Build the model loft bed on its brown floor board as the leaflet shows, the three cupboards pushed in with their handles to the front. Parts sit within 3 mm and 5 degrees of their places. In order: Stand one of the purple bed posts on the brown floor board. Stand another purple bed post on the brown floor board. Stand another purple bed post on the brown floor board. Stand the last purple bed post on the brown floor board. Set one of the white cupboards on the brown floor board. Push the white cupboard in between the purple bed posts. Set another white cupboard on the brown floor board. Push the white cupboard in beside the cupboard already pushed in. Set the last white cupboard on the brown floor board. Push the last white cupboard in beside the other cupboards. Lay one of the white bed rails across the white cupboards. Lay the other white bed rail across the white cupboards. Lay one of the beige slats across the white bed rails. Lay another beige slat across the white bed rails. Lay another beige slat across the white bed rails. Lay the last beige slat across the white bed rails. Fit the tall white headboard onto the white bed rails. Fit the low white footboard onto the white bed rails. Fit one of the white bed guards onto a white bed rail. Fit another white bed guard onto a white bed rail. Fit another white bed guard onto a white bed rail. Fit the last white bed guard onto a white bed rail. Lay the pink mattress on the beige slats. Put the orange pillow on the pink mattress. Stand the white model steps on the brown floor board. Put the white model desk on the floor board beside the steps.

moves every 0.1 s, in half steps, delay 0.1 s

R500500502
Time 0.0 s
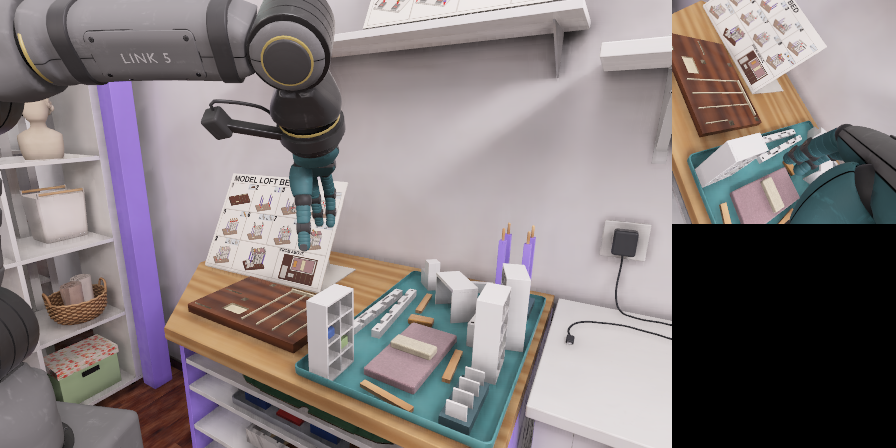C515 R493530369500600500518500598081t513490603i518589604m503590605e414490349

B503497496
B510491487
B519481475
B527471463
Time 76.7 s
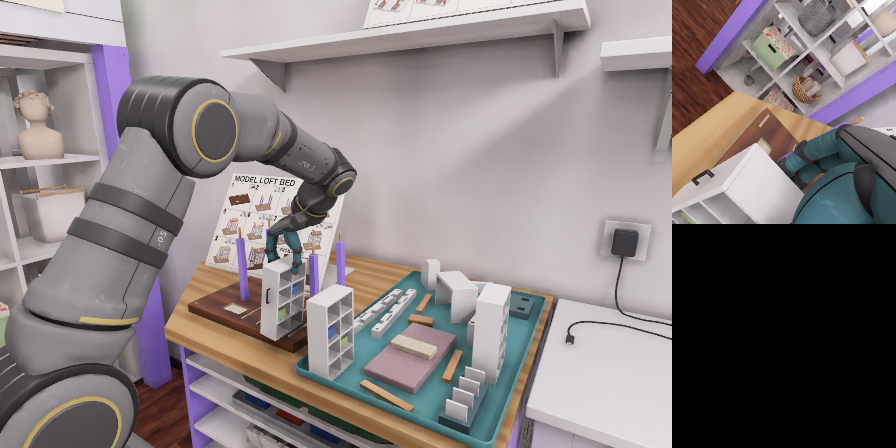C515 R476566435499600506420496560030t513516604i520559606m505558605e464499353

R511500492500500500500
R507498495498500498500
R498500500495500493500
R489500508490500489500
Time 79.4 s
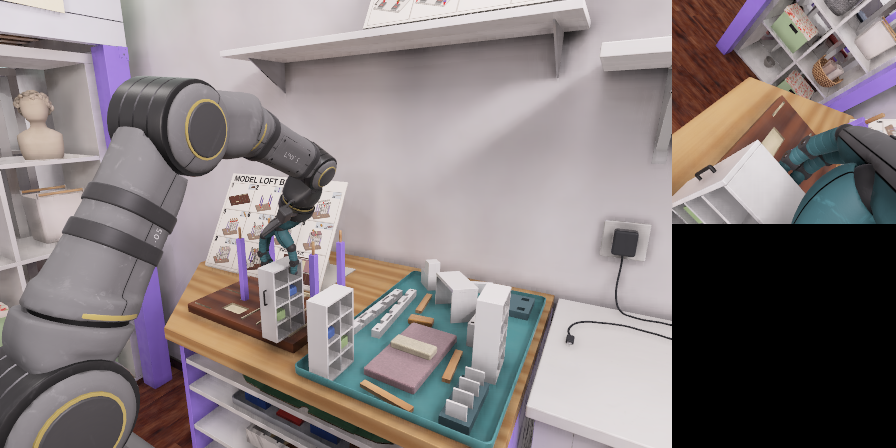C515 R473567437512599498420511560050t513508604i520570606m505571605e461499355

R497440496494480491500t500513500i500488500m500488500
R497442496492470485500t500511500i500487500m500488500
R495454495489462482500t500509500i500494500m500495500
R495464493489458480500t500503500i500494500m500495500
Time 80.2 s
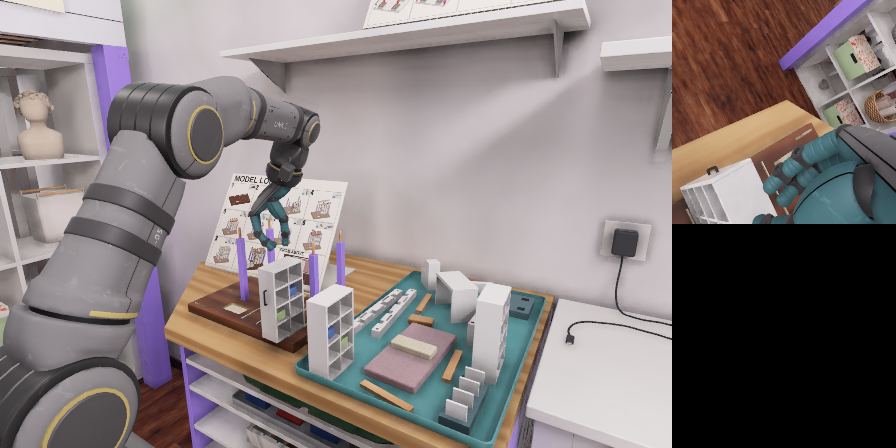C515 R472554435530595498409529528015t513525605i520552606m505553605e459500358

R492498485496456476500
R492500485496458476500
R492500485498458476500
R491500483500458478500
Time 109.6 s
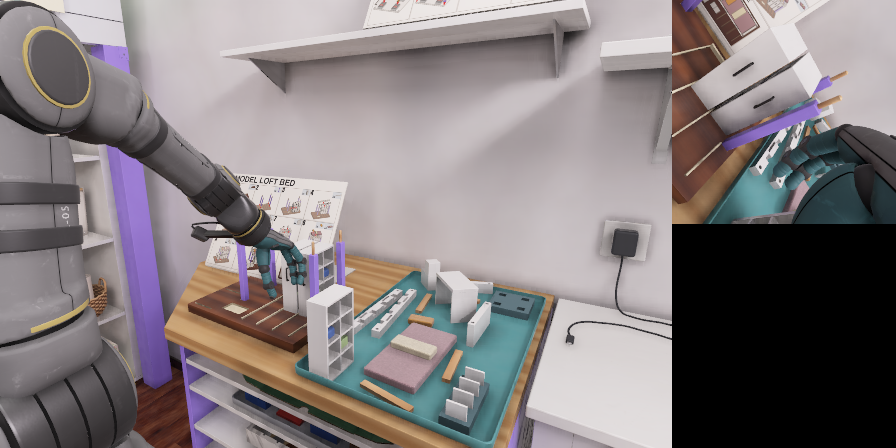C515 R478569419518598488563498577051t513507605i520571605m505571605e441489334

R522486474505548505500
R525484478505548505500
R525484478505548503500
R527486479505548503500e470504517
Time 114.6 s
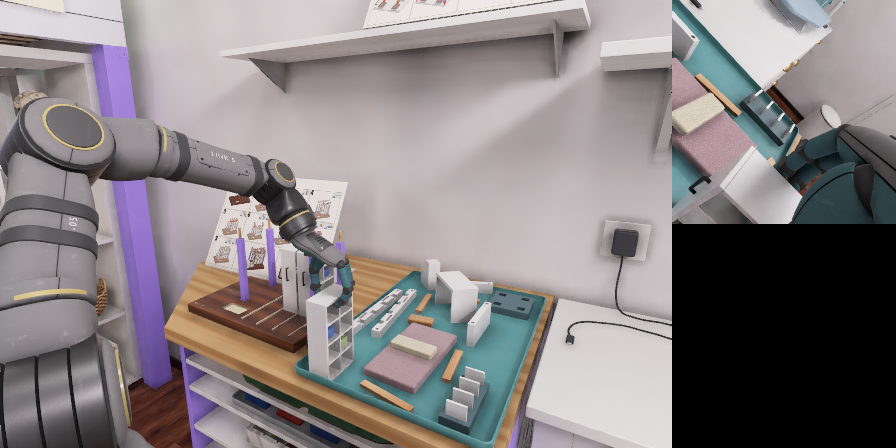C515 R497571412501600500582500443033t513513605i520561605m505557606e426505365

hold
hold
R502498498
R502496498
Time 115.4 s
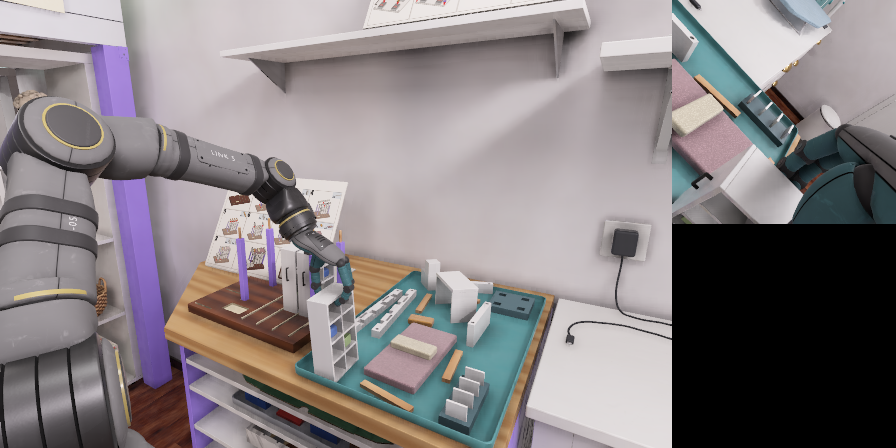C515 R497570412501600500582499443031t513515605i520560606m505559605e426505365

R502476500
R502472500
R502478500
hold
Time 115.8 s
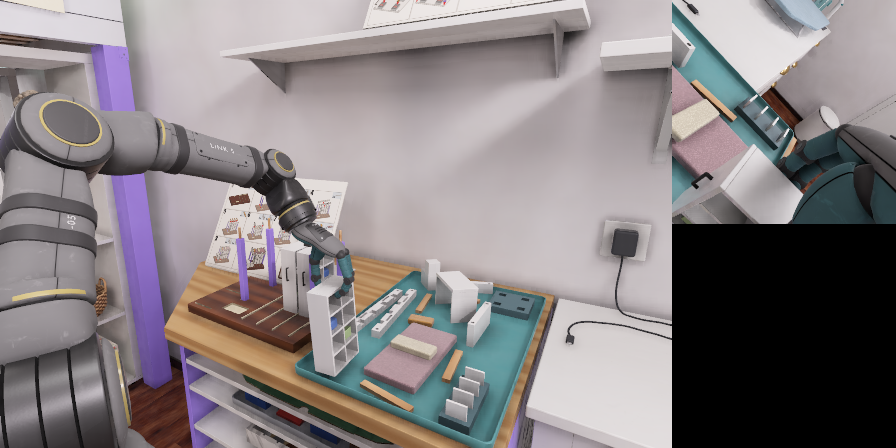C515 R497566412501600500582500443031t513515605i520560606m505559605e426504364

hold
hold
hold
R493496505500490500500
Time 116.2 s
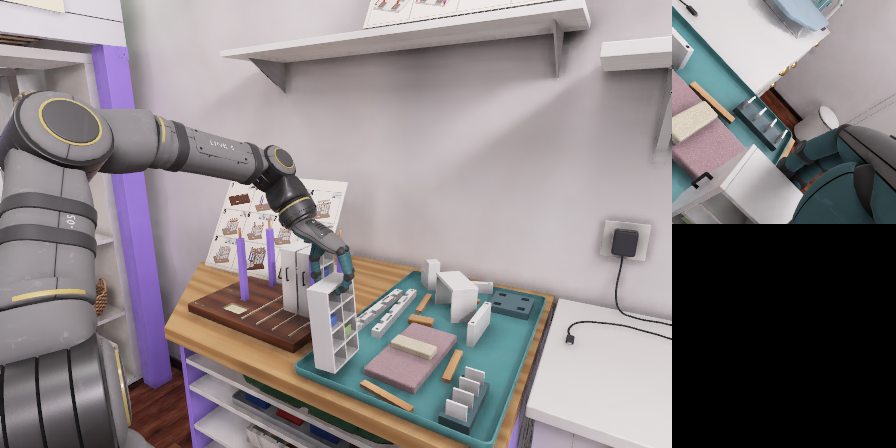C515 R497566412501600500582500443031t513515605i520560606m505559605e427504363

R484492515500482500500
R474486525500468500500
R468484529500460500500
R465482534500454500500
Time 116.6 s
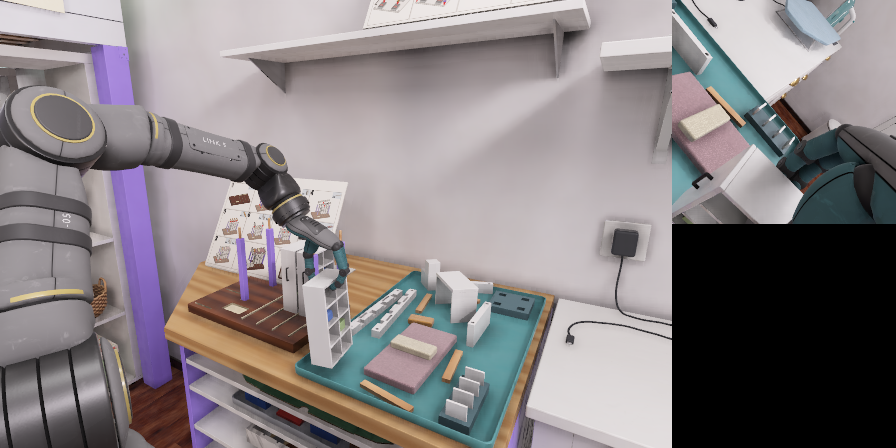C515 R493564415501600500590499456031t513515605i520560606m505559605e425502360

R463482534500454500500
R463484534500452500500
R463484534500452500500
R465484532500452500500
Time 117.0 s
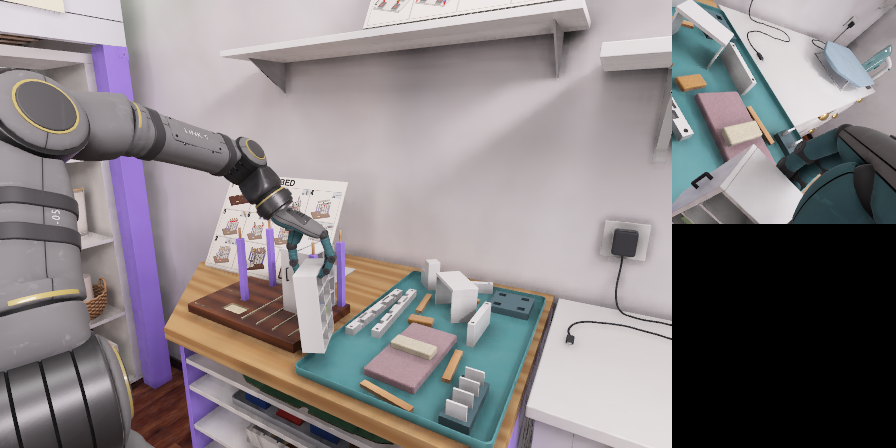C515 R488562420501600500598499480031t513515605i520560606m505559605e425499356

R467486532500452500500
R470488529500452500500
R470488529500452500500
R474490527500452500500
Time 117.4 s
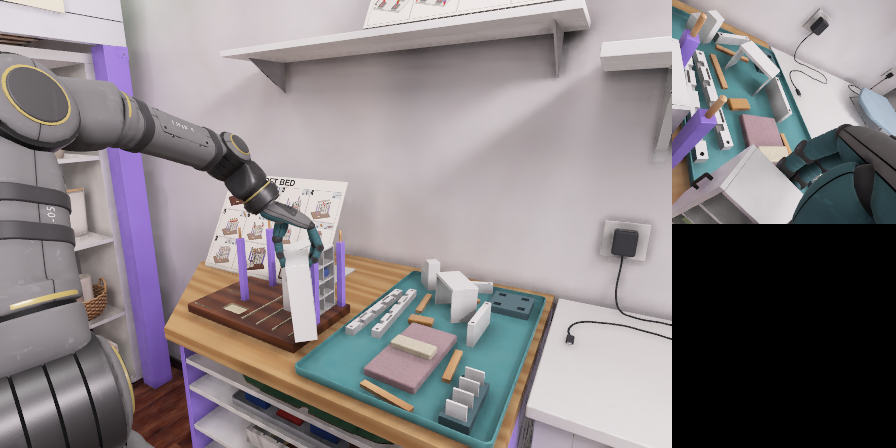C515 R482559426501600500600499508031t513515605i520560606m505559605e426496351

R474490525500452500500
R477492522502452500500
R479494520502452500500
R481496519500452500500
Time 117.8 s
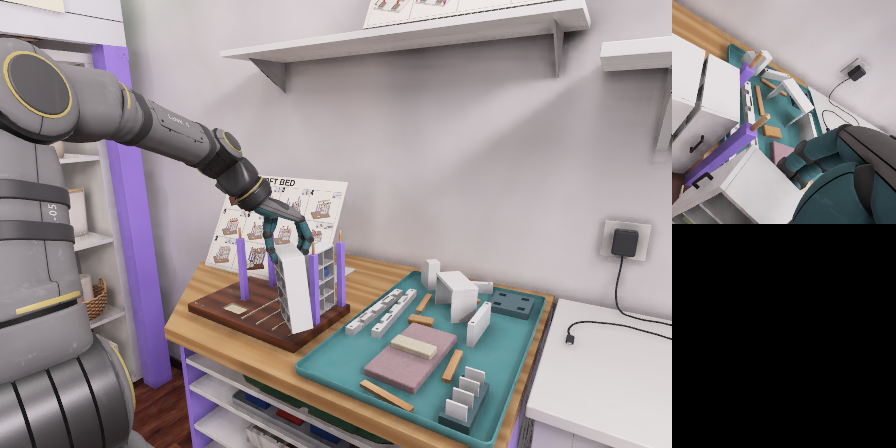C515 R477558430502600501592498539031t513515605i520560606m505559605e430493344

R483496519500452500500
R483496517500452500500
R484498515502452500500
R484498515502452500500
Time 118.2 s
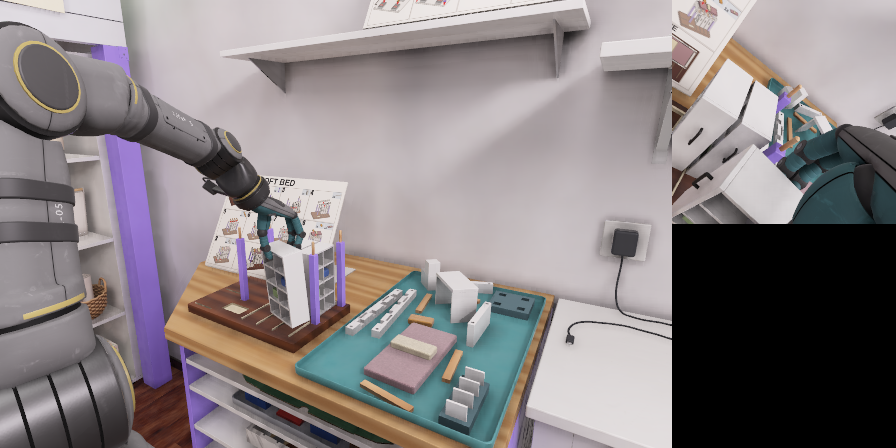C515 R473557433502600501577498564031t513515605i520560606m505559605e435491341

R486498514500452500500
R486498514500452500500
R486500514500452500500
R486500514502452500500
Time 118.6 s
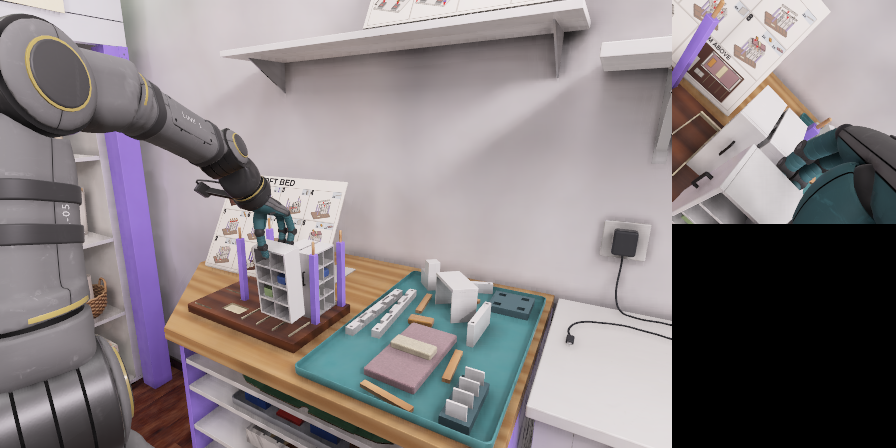C515 R470557436502600501556498583031t513515605i520560606m505559605e438490339

R486498514502452500500
R486498514502452500500
R484498515500452500500
R484498517500450500500
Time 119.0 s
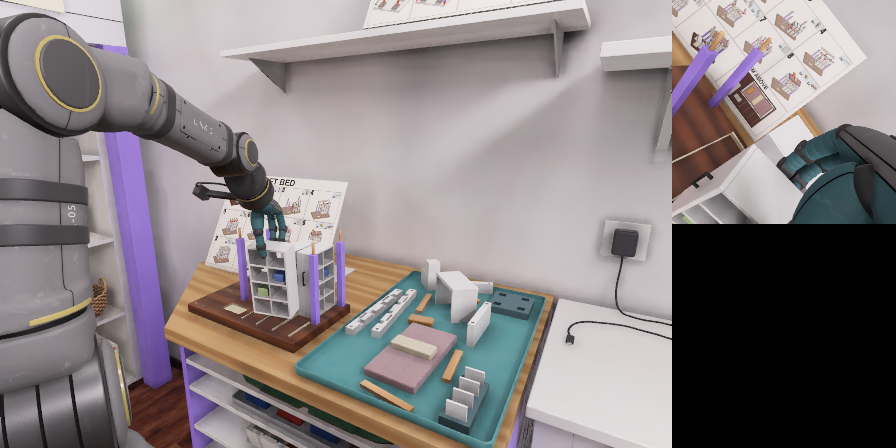C515 R468558438502600502534497594031t513515605i520560606m505559605e440490339

R484498517500450500500
R486498514502450500500
R486498514502452502500
R486498514502452502500
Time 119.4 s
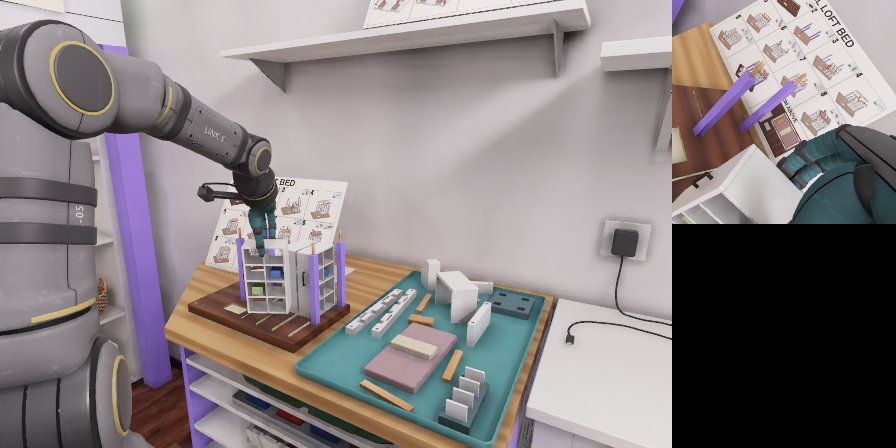C515 R465557441501600503506497600031t513515605i520560606m505559605e441491342

R486500514500452500500
R486500514500450500500
R486500514500450500500
R488498514502452502500
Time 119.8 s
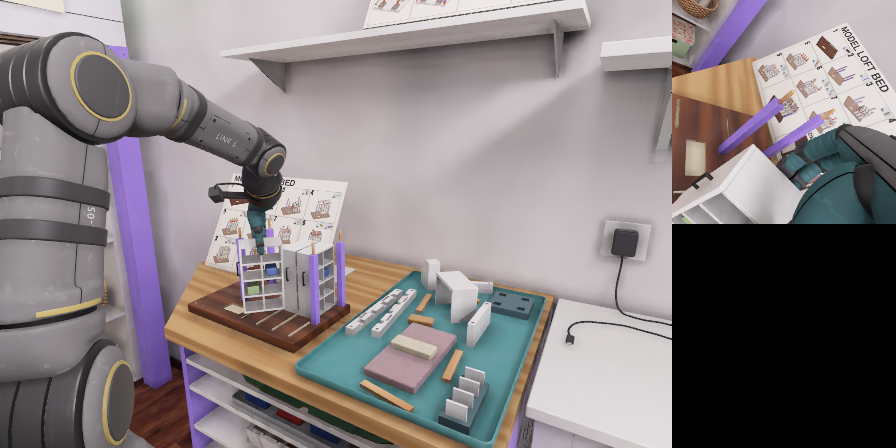C515 R462558444500600503474497596031t513515605i520560606m505559605e443493348

R488498512502452502500
R488500512502452500500
R488500512500452500500
R488500512500452500500e509524545
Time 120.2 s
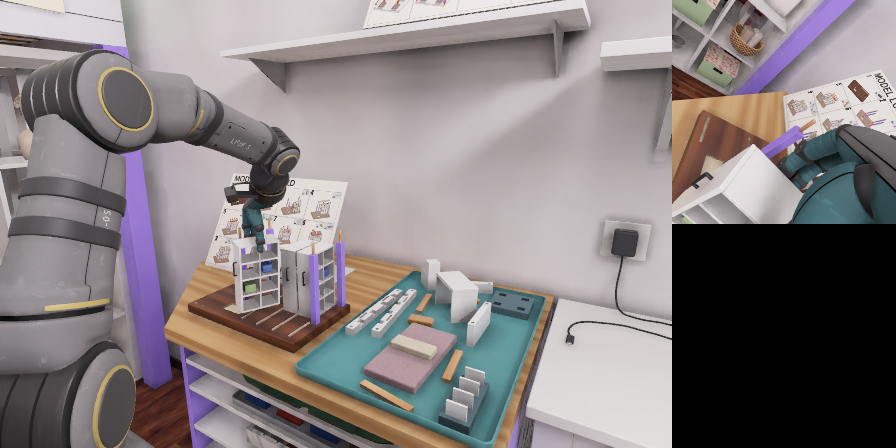C515 R460558446499600504447497585031t513515605i520560606m505559605e445496354

R491500509500454502500e509526543
R495500507500468502500
R498500502
R500498500500494500500
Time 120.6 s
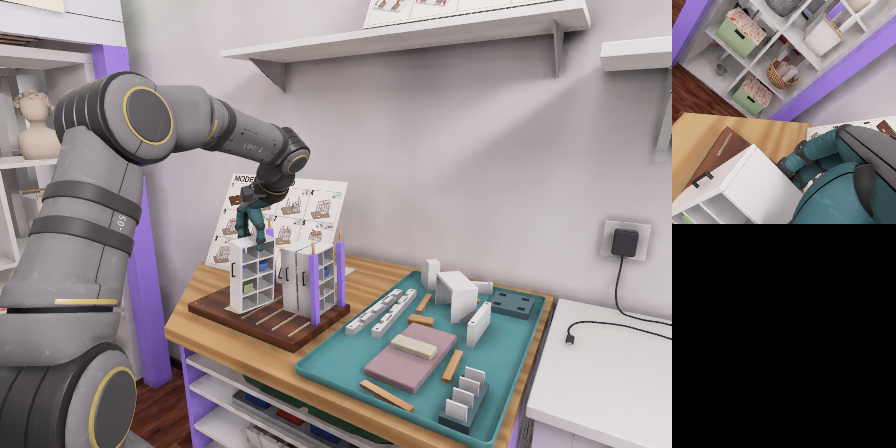C515 R458558448498600503431496572031t513515605i520560606m505559605e446499360

hold
hold
hold
R498506502500486500500
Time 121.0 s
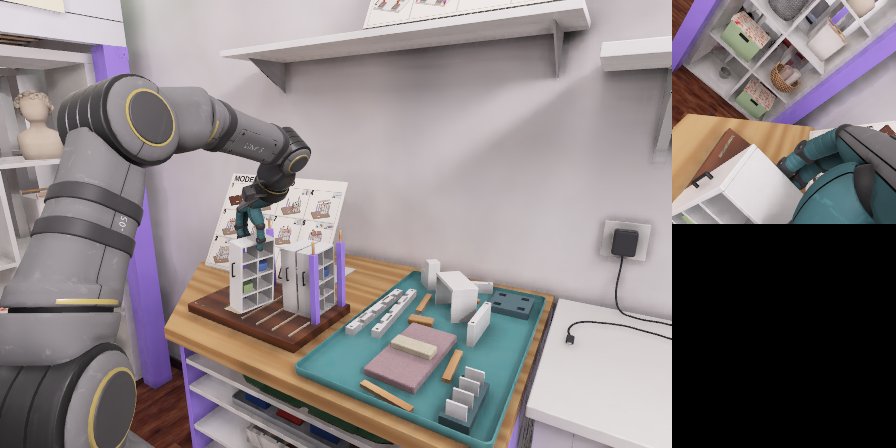C515 R458558448498600503430496572031t513515605i520560606m505559605e446499360

R495514505500474500500
R495528507500472500500
R497536505500480502500
R500530500
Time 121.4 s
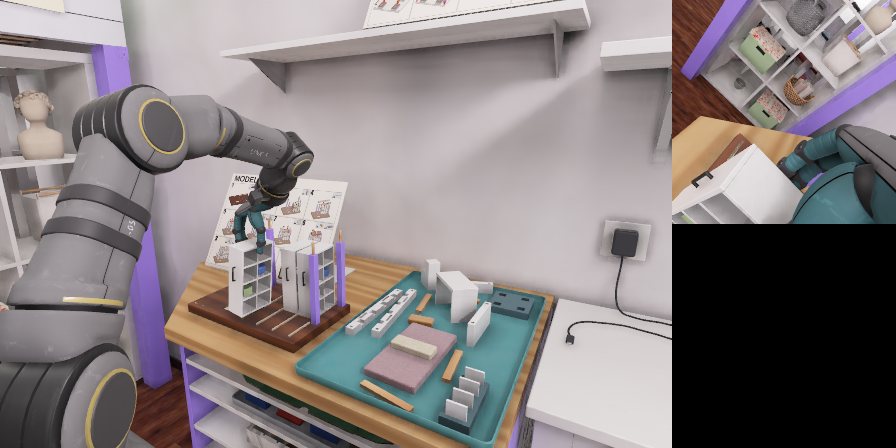C515 R457562449498600503421496561031t513515605i520560606m505559605e448502364

hold
R502504500502498500500
hold
hold
